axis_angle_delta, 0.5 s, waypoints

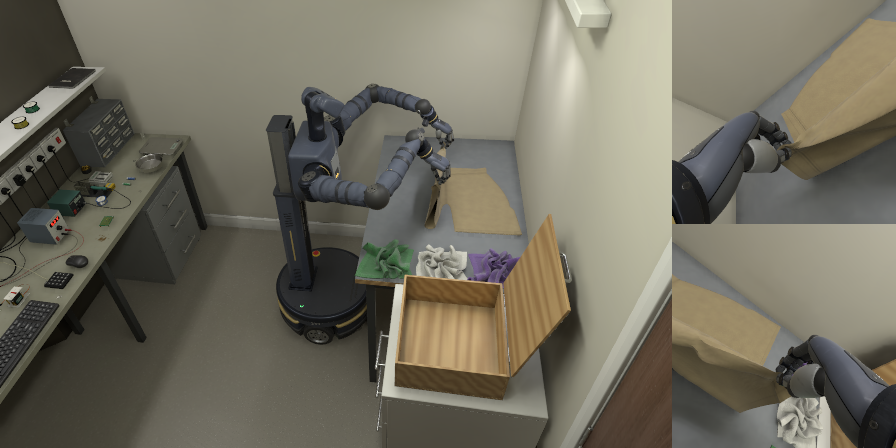R 569 -95 262, 0 0 -100, 100 -3 0, 0, tips 15 47 123, 22 59 125, 5 56 125, -12 53 122, -28 55 109. L 589 315 158, 1 0 -100, -100 2 -1, 0, tips 16 -49 122, 21 -63 126, 5 -62 123, -13 -59 122, -28 -61 109. Base. Camera 503 -1780 1517, -17 73 -67, 98 16 -7

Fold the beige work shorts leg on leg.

right position: -3.7 0.5 0.0; rotation: -0.27 0.01 -0.96 1.4; thumb: 0.6 3.3 -2.1; index: -0.2 -1.8 -0.8; middle: 0.0 -1.2 -0.6; ring: 0.0 0.0 0.0; little: 0.0 0.0 0.0
left position: -3.9 0.5 0.0; rotation: 0.19 0.28 -0.94 1.1; thumb: 0.4 -3.0 -2.0; index: -0.1 2.3 -0.9; middle: 0.0 0.5 -0.2; ring: 0.0 0.0 0.0; little: 0.0 0.0 0.0
base: 3.7 0.0 -0.5
